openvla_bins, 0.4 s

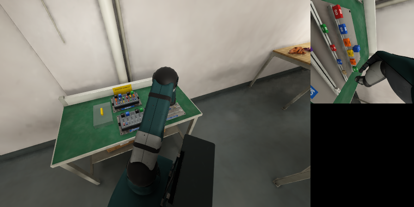R 172 -8 1020, 59 37 71, -37 -66 65, 5, tips 15 32 124, 16 62 126, 7 43 74. Base. Head -68 46. Camera 1618, 0 -69 -72

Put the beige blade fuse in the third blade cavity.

134 150 153 131 132 127 14 128 128 128 128 128 128 128 128 128 128 128 128 128 128
